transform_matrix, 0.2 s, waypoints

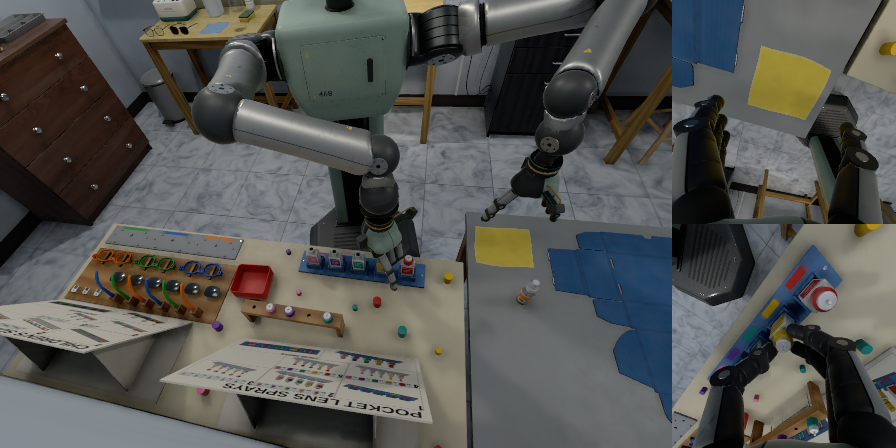R 498 53 856, 0 0 -100, 83 55 0, 13, tips 0 -16 145, 23 12 146, 0 15 147, -23 78 145. L 419 393 890, -1 0 -100, 4 -100 0, 126, tips 0 76 145, 23 -74 147, 0 -74 147, -23 -74 147. Base. Camera 916 24 1557, -60 -9 -79, 1 99 -12
right matrix: -0.554 0.833 -0.004 0.498 0.833 0.554 0.001 0.053 0.003 -0.002 -1.000 0.856; gripper: 0.013; thumb: 0.000 -0.016 0.145; index: 0.023 0.012 0.146; middle: 0.000 0.015 0.147; ring: -0.023 0.078 0.145
left matrix: 0.999 0.045 -0.007 0.419 0.045 -0.999 0.004 0.393 -0.006 -0.004 -1.000 0.890; gripper: 0.126; thumb: 0.000 0.076 0.145; index: 0.023 -0.074 0.147; middle: 0.000 -0.074 0.147; ring: -0.023 -0.074 0.147
base: 0.000 0.000 0.000

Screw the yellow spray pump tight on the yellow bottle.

right matrix: -0.793 0.609 -0.004 0.500 0.609 0.793 -0.002 0.056 0.002 -0.004 -1.000 0.856; gripper: 0.014
left matrix: 0.999 0.045 -0.006 0.419 0.045 -0.999 0.004 0.393 -0.006 -0.004 -1.000 0.890
